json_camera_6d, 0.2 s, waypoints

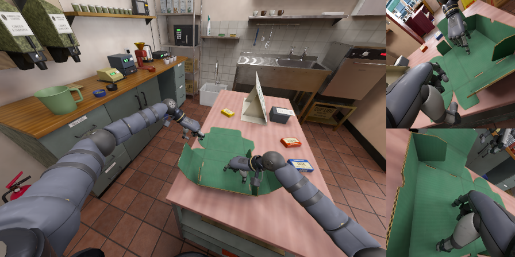R 199 232 634, 0 76 65, -76 -41 50, 59, tips 13 -4 124, 14 96 126, 6 43 73, -10 41 65, -22 39 58. L 3 64 693, 9 78 62, -97 -6 22, 30, tips 15 -15 108, 16 -76 107, 7 -43 74, -10 -41 65, -21 -39 58. Base. Camera 598, 0 -77 -64
{"right": {"position": [0.199, 0.232, 0.634], "rotation": [-0.645, 0.495, -0.582, -0.764, -0.414, 0.495], "gripper": 0.059, "thumb": [0.013, -0.004, 0.124], "index": [0.014, 0.096, 0.126], "middle": [0.006, 0.043, 0.073], "ring": [-0.010, 0.041, 0.065], "little": [-0.022, 0.039, 0.058]}, "left": {"position": [0.003, 0.064, 0.693], "rotation": [-0.209, 0.619, -0.757, -0.974, -0.059, 0.221], "gripper": 0.030, "thumb": [0.015, -0.015, 0.108], "index": [0.016, -0.076, 0.107], "middle": [0.007, -0.043, 0.074], "ring": [-0.010, -0.041, 0.065], "little": [-0.021, -0.039, 0.058]}, "base": [0.000, 0.000, 0.000]}

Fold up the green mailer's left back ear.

{"right": {"position": [0.201, 0.244, 0.642], "rotation": [-0.645, 0.488, -0.588, -0.764, -0.398, 0.508], "gripper": 0.058, "thumb": [0.015, -0.004, 0.125], "index": [0.015, 0.097, 0.126], "middle": [0.006, 0.043, 0.073], "ring": [-0.010, 0.041, 0.065], "little": [-0.021, 0.040, 0.058]}, "left": {"position": [0.006, 0.090, 0.731], "rotation": [-0.209, 0.626, -0.751, -0.973, -0.056, 0.224], "gripper": 0.029, "thumb": [0.016, -0.016, 0.106], "index": [0.016, -0.077, 0.107], "middle": [0.007, -0.044, 0.073], "ring": [-0.010, -0.041, 0.065], "little": [-0.021, -0.039, 0.059]}, "base": [0.000, 0.000, 0.000]}
